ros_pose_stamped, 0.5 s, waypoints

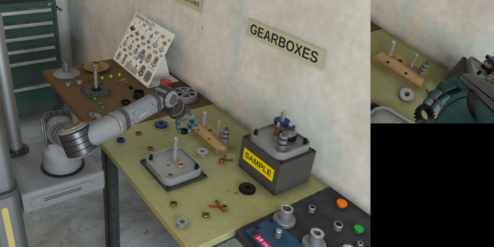R 460 -150 170, 3 24 -97, 99 -11 0, 20, tips 13 23 105, 20 55 105, 5 56 106. Base. Camera -259 -1198 947, 49 71 -51, 84 -54 6
pose: {position: {x: 0.4598, y: -0.1500, z: 0.1698}, orientation: {x: -0.740, y: -0.661, z: -0.091, w: 0.081}}
gripper: {position: 0.0202}
thumb: {thumb_x: 0.0131, thumb_y: 0.0228, thumb_z: 0.1048}
index: {index_x: 0.0201, index_y: 0.0555, index_z: 0.1052}
middle: {middle_x: 0.0053, middle_y: 0.0556, middle_z: 0.1057}
base: {forward: 0.0000, left: 0.0000, turn_left: 0.000}

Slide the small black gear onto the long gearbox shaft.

pose: {position: {x: 0.4492, y: -0.1360, z: 0.1645}, orientation: {x: -0.725, y: -0.677, z: -0.092, w: 0.087}}
gripper: {position: 0.0055}
thumb: {thumb_x: 0.0121, thumb_y: 0.0298, thumb_z: 0.1038}
index: {index_x: 0.0195, index_y: 0.0521, index_z: 0.1043}
middle: {middle_x: 0.0053, middle_y: 0.0523, middle_z: 0.1046}
base: {forward: -0.0002, left: 0.0000, turn_left: 0.000}
